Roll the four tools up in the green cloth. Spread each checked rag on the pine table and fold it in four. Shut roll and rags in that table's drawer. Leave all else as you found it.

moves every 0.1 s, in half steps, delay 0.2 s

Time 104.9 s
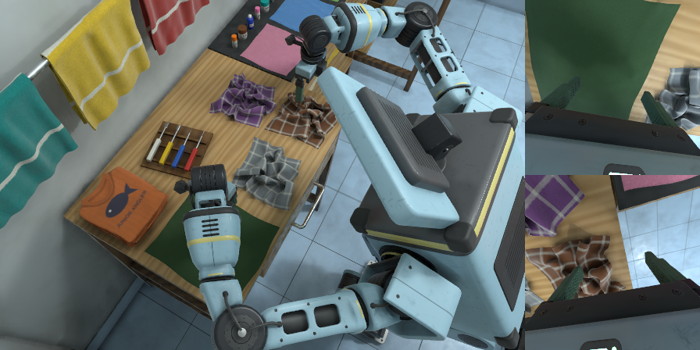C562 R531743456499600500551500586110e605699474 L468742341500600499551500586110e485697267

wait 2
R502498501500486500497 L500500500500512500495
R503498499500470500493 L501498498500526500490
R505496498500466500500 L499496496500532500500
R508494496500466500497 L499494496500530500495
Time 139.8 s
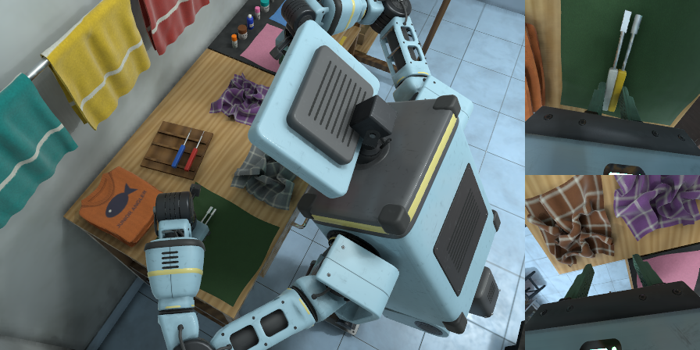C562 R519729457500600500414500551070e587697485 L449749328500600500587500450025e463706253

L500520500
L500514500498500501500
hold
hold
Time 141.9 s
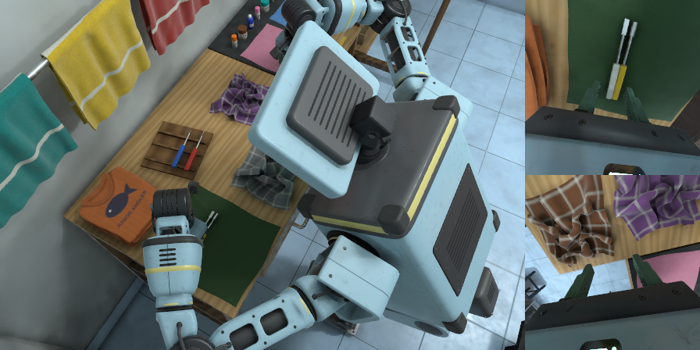C562 R519729457500600500414500551070e587697485 L448745328500600500587500450043e463704254

L493488537500494500500
L489484549502494499504
L489482562502494499500
L488480571500494500503
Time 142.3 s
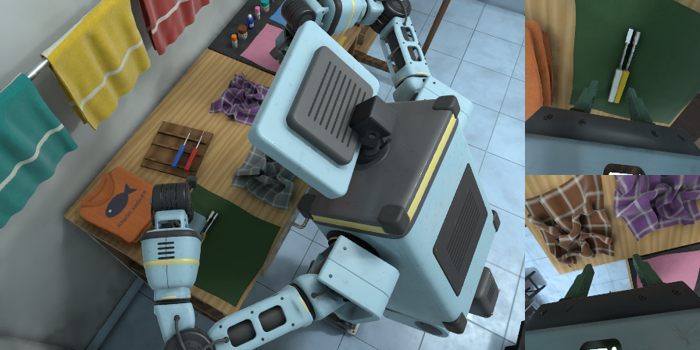C562 R519729457500600500414500551070e587697485 L447744334500600500589500453055e459703261

L488480575500494500500
L486482576500492500504
L486488571501492502500e488482569
L488492569501494502500
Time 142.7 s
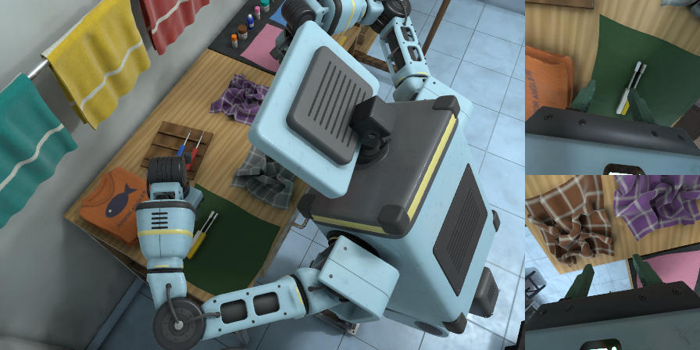C562 R519729457500600500414500551070e587697485 L444739352501600500591499459062e455700278

L488496569501494502500
L488502569502494499504
L488508571502496499500
L488510575500496500500
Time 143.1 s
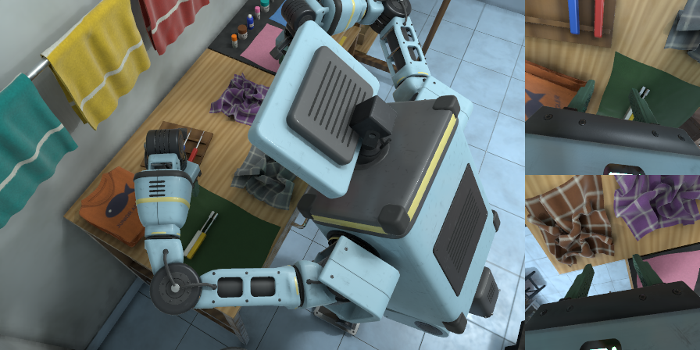C562 R519729457500600500414500551070e587697485 L442738365500600500593500463066e453698293

L488510575500494500500
L488510571501494502504
L491512561501496502500e511498562
L493510554501496502500e512496555
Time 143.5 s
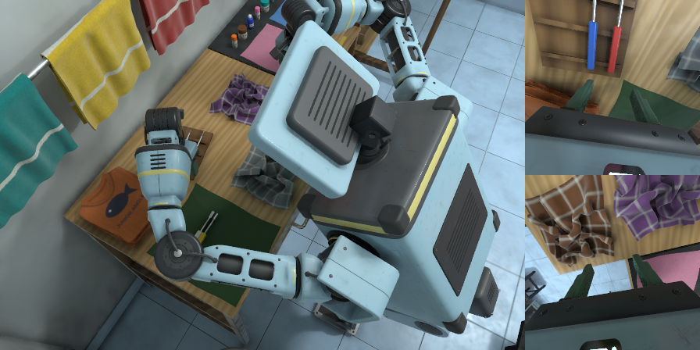C562 R519729457500600500414500551070e587697485 L439740381501600500594499467070e454699309

L494506541501494502500
L495504526
L496502512502498499500
L499502503502498499503
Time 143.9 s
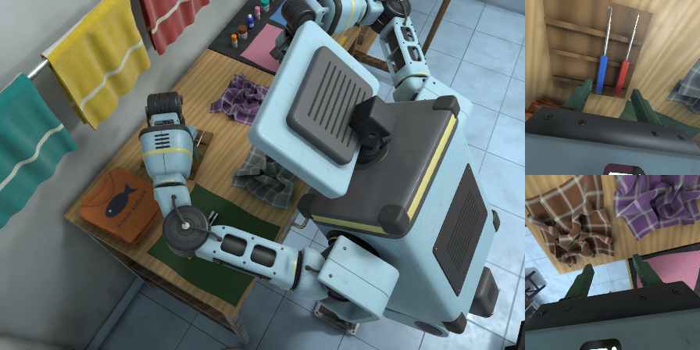C562 R519729457500600500414500551070e587697485 L437742392500600500595500470070e456698319

hold
hold
hold
hold
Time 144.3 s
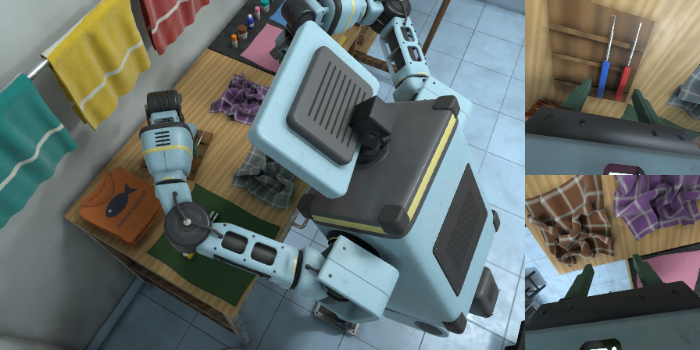C562 R519729457500600500414500551070e587697485 L437742393500600500596500471073e456699319

L500508500
L500518500500500500497
L498528501
L498532501
L497530499498500501500
L497522499
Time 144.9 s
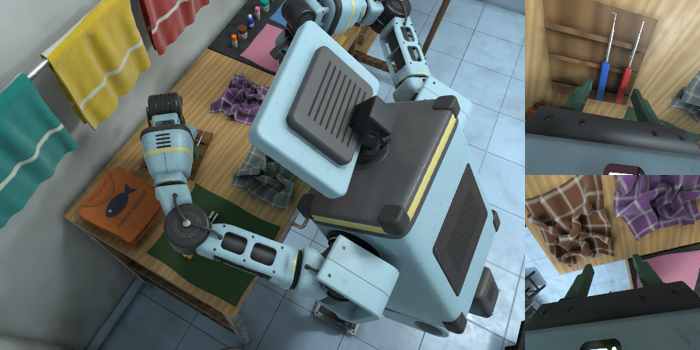C562 R519729457500600500414500551070e587697485 L437747393500600500596500471070e456702319

L500512500
hold
hold
L500500500500500500495
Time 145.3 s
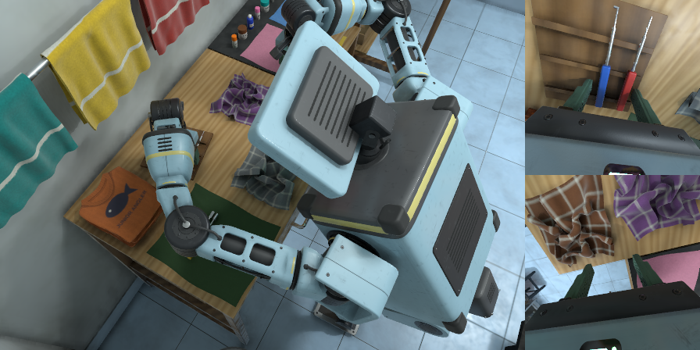C562 R519729457500600500414500551070e587697485 L437751393500600500596500471070e456703319

hold
L500500500500500500495
hold
L500500500500500500495
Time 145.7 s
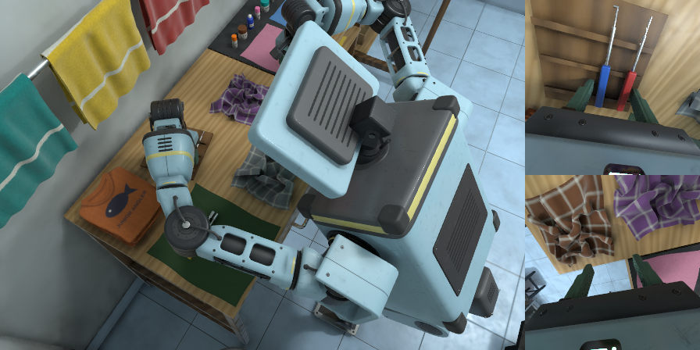C562 R519729457500600500414500551070e587697485 L437751393500600500596500471060e456703319

hold
L500500500500500500495
hold
L500500500500500500495
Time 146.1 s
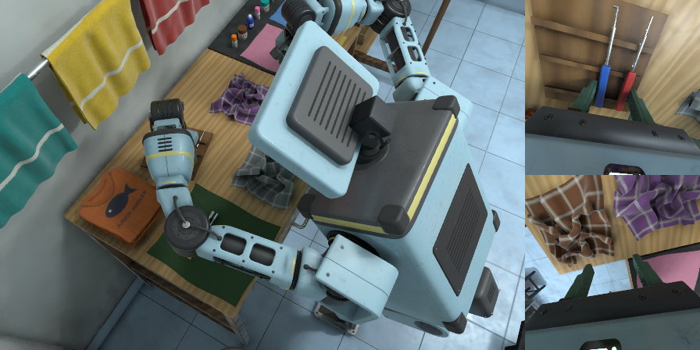C562 R519729457500600500414500551070e587697485 L437751393500600500596500471050e456703319

hold
L500500500500500500495
hold
L500500500500500500495
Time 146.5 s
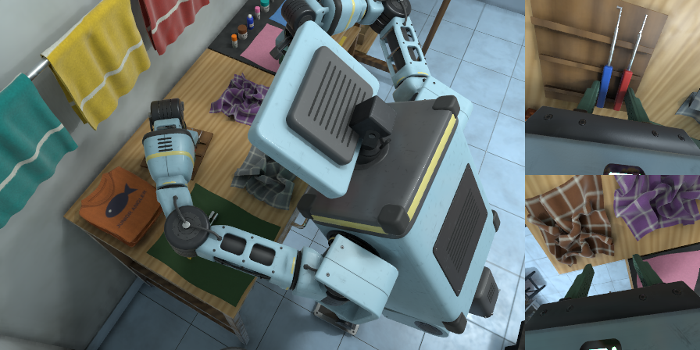C562 R519729457500600500414500551070e587697485 L437751393500600500596500471040e456703319

hold
L500500500500500500495
hold
L500500500500500500495
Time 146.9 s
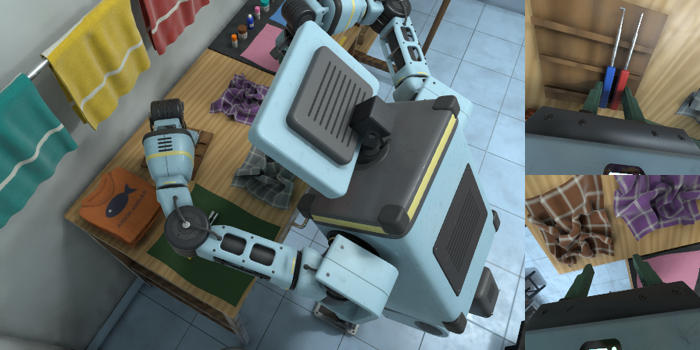C562 R519729457500600500414500551070e587697485 L437751393500600500596500471030e456703319

hold
L500500500500500500495
hold
hold
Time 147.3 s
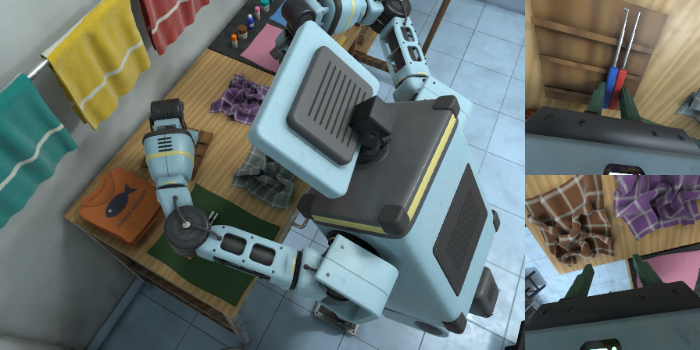C562 R519729457500600500414500551070e587697485 L437751393500600499596500471025e456703319

hold
L500500500500500500505
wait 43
L500492500
L502484499
L503474497
L502468495
L502468495e502478495
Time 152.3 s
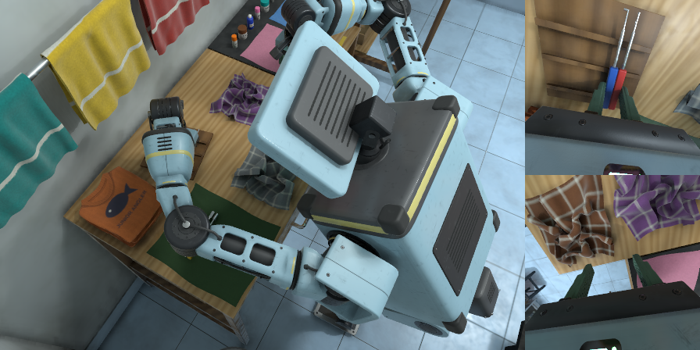C562 R519729457500600500414500551070e587697485 L437747392500600500596500471025e456702319

L503474492
L507480480500502500500
L511486466500506500500
L513490444502508499500
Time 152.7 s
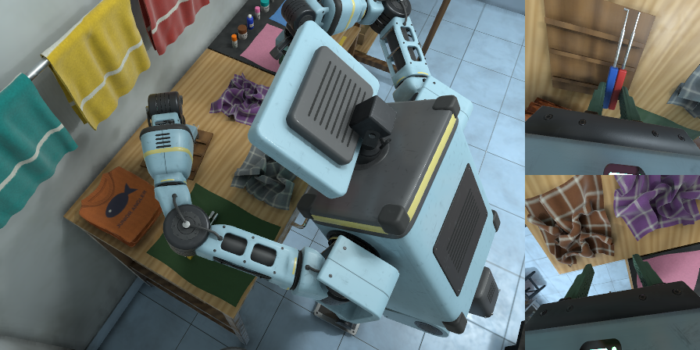C562 R519729457500600500414500551070e587697485 L438741389500600500595500470025e456698316

L517492425502506499500
L519494414500506500500
L519494409499506498500e496500410
L519496414499506498500e501500412
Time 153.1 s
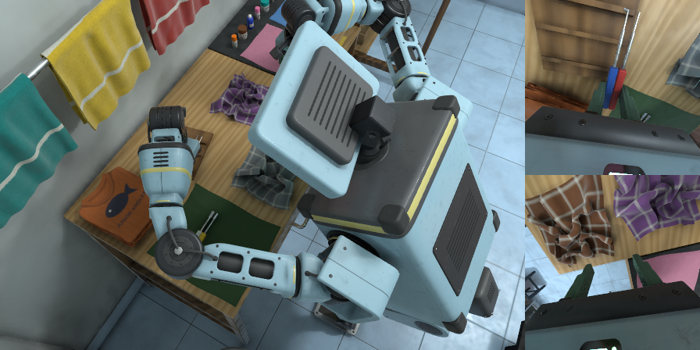C562 R519729457500600500414500551070e587697485 L442740372499600501594501465025e453699300

L515498422499506498500e505500423
L514502429497506499500
L512502436498506501500
L510510436500506500500
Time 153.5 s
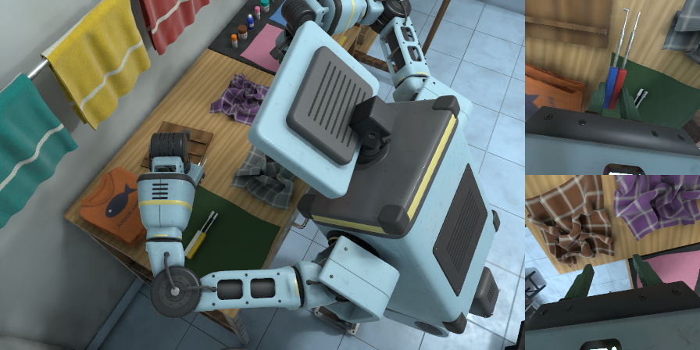C562 R519729457500600500414500551070e587697485 L445739357500600501592501461025e454699282

L510510436
L510512436499504498500
L509514439497506499500
L508516443
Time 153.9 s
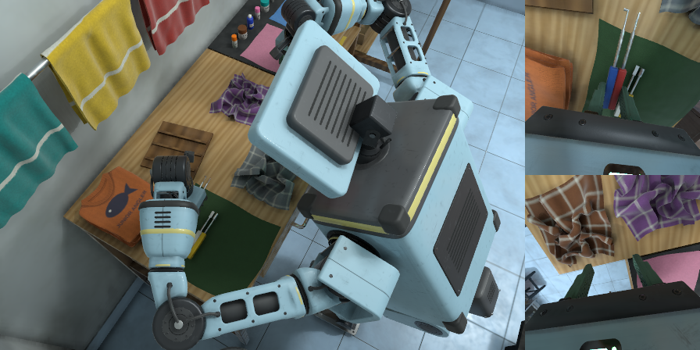C562 R519729457500600500414500551070e587697485 L448742342500600501590500457025e457702268

L508516448500504500500
L506514455500506500500
L506512464
L503508475500504500500
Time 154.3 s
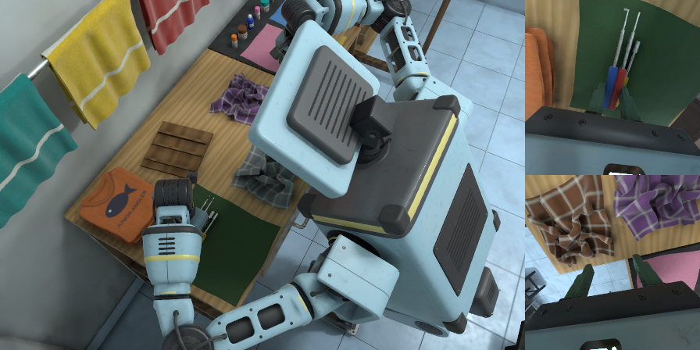C562 R519729457500600500414500551070e587697485 L449745332500600500589500454025e461705257

L503504484500504500500
L501502491
hold
hold
